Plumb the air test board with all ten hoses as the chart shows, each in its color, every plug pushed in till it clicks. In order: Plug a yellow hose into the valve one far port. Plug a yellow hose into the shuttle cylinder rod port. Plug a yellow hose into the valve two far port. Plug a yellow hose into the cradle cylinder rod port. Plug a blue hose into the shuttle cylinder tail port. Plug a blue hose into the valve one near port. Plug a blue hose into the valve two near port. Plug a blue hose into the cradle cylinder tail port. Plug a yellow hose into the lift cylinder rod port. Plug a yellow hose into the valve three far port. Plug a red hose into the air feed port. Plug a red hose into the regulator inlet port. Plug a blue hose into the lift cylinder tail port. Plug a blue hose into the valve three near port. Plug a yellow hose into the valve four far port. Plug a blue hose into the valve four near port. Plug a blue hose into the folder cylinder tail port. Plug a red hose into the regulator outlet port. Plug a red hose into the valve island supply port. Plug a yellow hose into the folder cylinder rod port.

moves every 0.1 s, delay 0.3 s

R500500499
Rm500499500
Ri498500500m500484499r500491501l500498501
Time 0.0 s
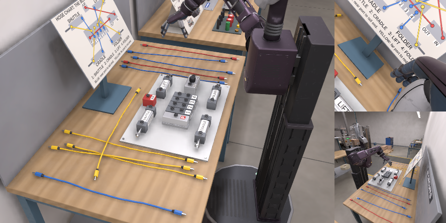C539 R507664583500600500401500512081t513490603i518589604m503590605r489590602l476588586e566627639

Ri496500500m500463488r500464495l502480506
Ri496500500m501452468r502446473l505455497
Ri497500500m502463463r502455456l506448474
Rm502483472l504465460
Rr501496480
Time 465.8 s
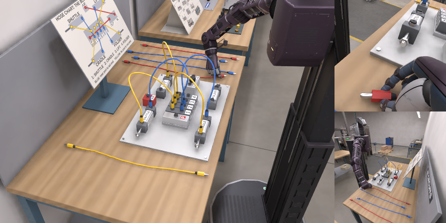C539 R568739616543590493472507404000t510534603i516553605m505536559r492534553l483533548e585650613

hold
Rm500500498r500500498l500500498
hold
hold
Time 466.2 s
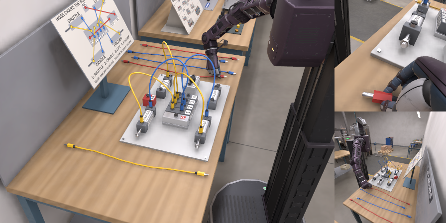C539 R568739616543590494472507404000t510533603i515552605m505536556r492534550l483533546e585650613

R499504499m500501498r499501499l500501499
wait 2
R499502499
R499497500r500501499l500501499e499494503
R499487500
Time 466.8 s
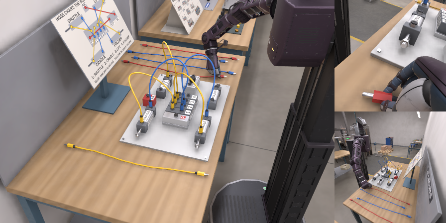C539 R568739616543590494472507404000t510533603i515552605m505537553r491534548l482534544e585650613

R499472499t507524488i503475488
R501470498t507516494i501483493m500501499r500501499l500501499
R502481498t508513496i501486495
R501494498t508516494i502483494
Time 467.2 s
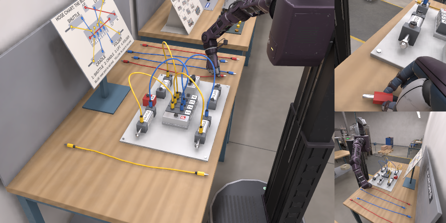C539 R568736616543590494472507404000t508533603i515552605m505538553r492535547l482535543e587643617

Rt506514495i502488496
Ri502489496
Rt502514495
Ri502488496
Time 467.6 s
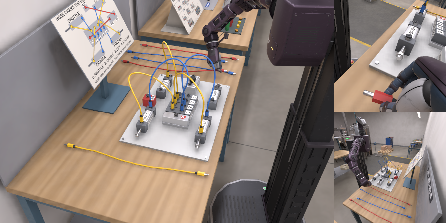C539 R568729616543590494472507404002t511531604i513552605m505538552r492536546l482535542e589639619

hold
hold
hold
hold
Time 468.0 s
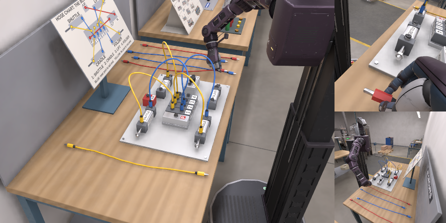C539 R568729616543590494472507404002t511531604i514552605m505538552r492536546l482535542e589639619

hold
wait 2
R501498498
R508492496t501514495m500499501
R518485492
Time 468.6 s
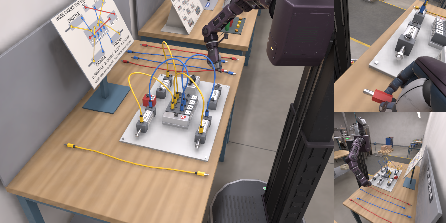C539 R568729616543590494472507404002t511531604i513552605m505538552r492536546l482535542e589639619

R530479490
R539476489
R548474489t503516493i502484494
R556473489499501500500t505519492i503481493
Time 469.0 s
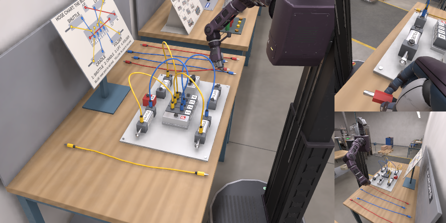C539 R574724614543590494472507404001t509531604i513552605m505537553r492536546l482535542e596631623

R560473489499502499500t505522490i503479491
R561474490499503499500t506525488i504476489
R560474490t507527486i501475487e520462498
R560474490499502499500t511526486
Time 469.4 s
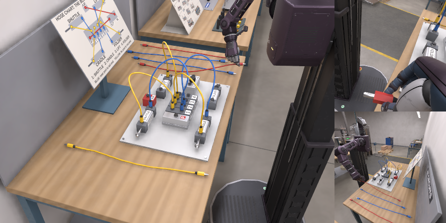C539 R596714609542590494471507405000t508532603i517551605m505537553r492536546l482535542e607614626

R558472490500503499500i501476487
R556469490500504499500t517524487e528467490
R550462487500504499500e540465484
R540455483499505499500t519524487e541460478
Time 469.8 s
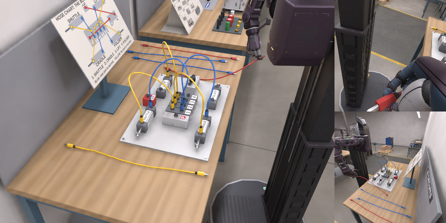C539 R620703606543590492467507406000t500536601i516549604m505537553r492536546l482535542e614598624

R519448481500506499500e528453474
R495444481500506500500t520525487e515450471
R471448483501505501500e503454473
R456454485501505502500e497462476
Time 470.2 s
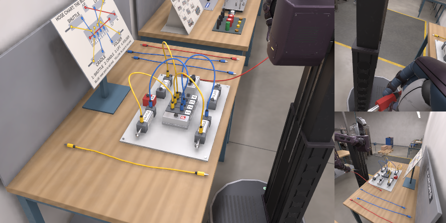C539 R636686600542590489461507408000t501536601i516549604m505537553r492536546l482535542e629581616

R446462487501504502500t521525486i503476487e502474481
R442469489501504503500e514490486
R439474490502503505500t522526485e523506493
R438478490502503506500e523519503
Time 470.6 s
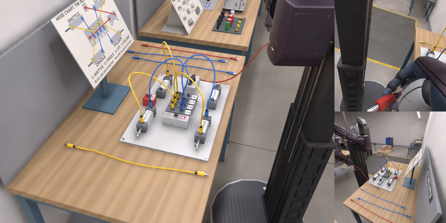C539 R621667594540591488455509411000t501536601i516549604m505537553r492536546l482535542e630564605

R437482492503502507500t523527485i504477488e515529514
R434486493503502507500e499529521
R432491494503502508500e482524525
R431495494503502510500t510530483e471520525
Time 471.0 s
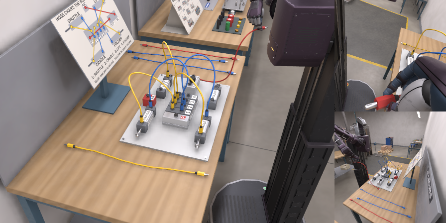C539 R597657590533594491451508413000t505533603i514550605m505537553r492536546l482535542e638569605

R431499495504501512500t497525487e466520524
R432503496505500513500t488519490i506472485e463524523
R434509497505500515500e463528521
R436516499505500517500
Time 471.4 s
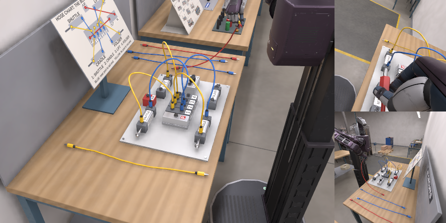C539 R571655589521598495449507414000t532543598i513549604m505537553r492536546l482535542e628578614

R439525501505499519500
R444533502506498521500
R450543502507498524500
R458549501507497526500
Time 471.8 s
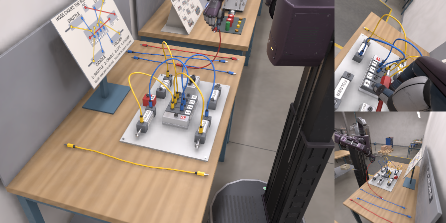C539 R546662590501600503449503414000t532544598i514547603m505537553r492536546l482535542e614590622

R465555499507497527500
R471556496508497528500
R478546493506498523500
R484532490504498517500
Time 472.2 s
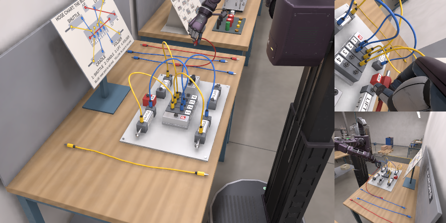C539 R527680592468594511453495412000t533544598i514546603m505537553r492536546l482535542e605607626

R487524487503498513500e496534496
R486523482503498512500e502546492
R484526479503499511500t484513495i504480490e507559486
R479526477503500510500t485515493i505478488e504563480
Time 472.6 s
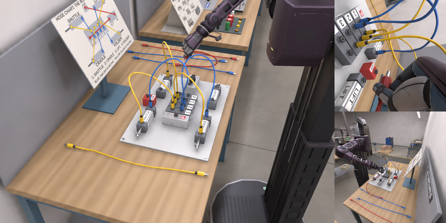C539 R519695589444582516459489410000t533544598i514546603m505537553r492536546l482535542e601622625

R476524474503500507500t485516492i505477487e497557476
R473519472502500505500t485517491e489548474
R470514471501500504500e483540474
R468511471501500503500e479534474
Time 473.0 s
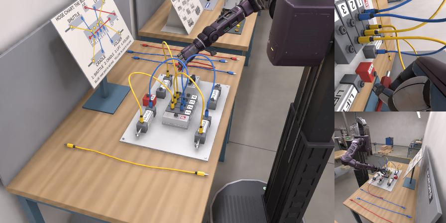C539 R511705580434573518461487409000t533544598i514546603m505537553r492536546l482535542e602646618

R467509473501500503500e476528475
R467508475
R466506476501500502500
R468504479
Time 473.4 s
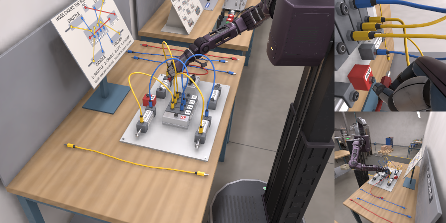C539 R498710569431570519462486409000t533544598i514546603m505537553r492536546l482535542e594660607

R472503482500500501500
R476502486500500501500
R479501489
R482501491t484513494i504480489
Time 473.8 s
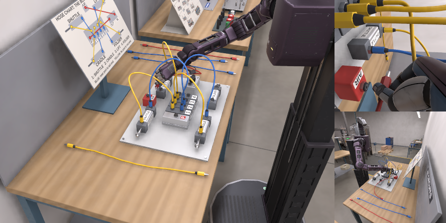C539 R484713561430568519462486409000t533544598i514546603m505537553r492536546l482535542e582666598

R485500492t483505499i503487495m500501499
R490500494t482501501i502491497
hold
Rt482506499
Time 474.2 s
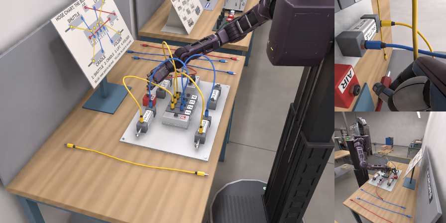C539 R477713558429568519462486409000t533543599i514547604m505538553r492536546l482535542e574666594

R501499499500500501500m500500501
hold
hold
hold
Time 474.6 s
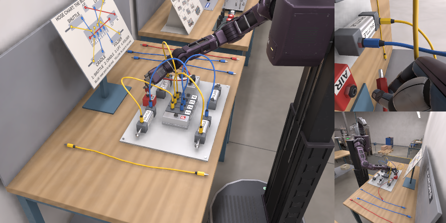C539 R475713557429568519462486409000t527537602i513552606m506538552r492536546l482535542e573666593

hold
hold
hold
hold
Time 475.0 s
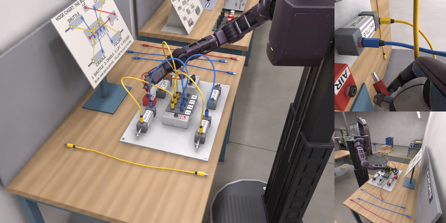C539 R475713557429567519462486409000t523534603i513553606m506538553r492536546l482535542e573666593

hold
hold
hold
hold
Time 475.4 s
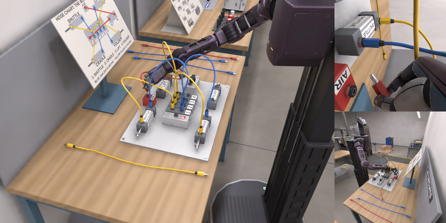C539 R475713557429567519462486409000t521534604i513553606m506538553r492536546l482535542e573666593

hold
hold
hold
hold
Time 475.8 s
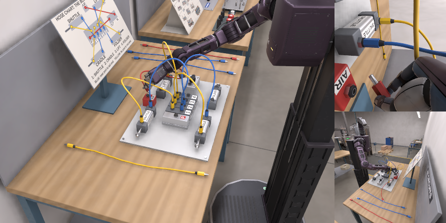C539 R475713557429567519462486409000t521534604i513553606m506538553r492536546l482535542e573666593

hold
hold
hold
hold
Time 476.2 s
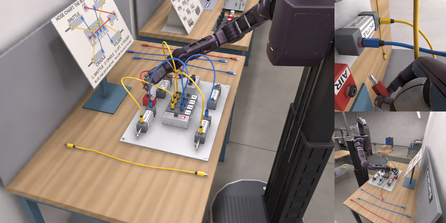C539 R475713557429567519462486409000t521533604i513553606m506538553r492536546l482535542e573666593

hold
hold
hold
hold
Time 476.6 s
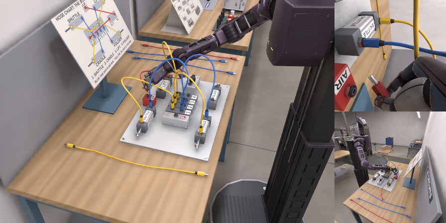C539 R475713557429567519462486409000t520533604i513553606m506538553r492536546l482535542e573666593

hold
hold
hold
hold
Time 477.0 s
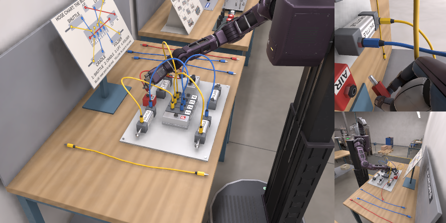C539 R475713557429567519462486409000t520533604i513553606m506538553r492536546l482535542e573666593

hold
hold
hold
hold
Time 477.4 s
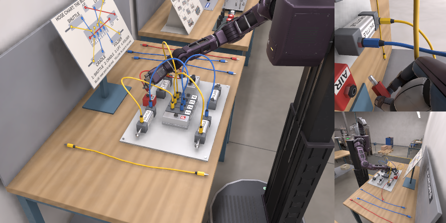C539 R475713557429567519462486409000t520533604i513553606m506538553r492536546l482535542e573666593

hold
hold
R500500499501500500500
R497502503504500503500
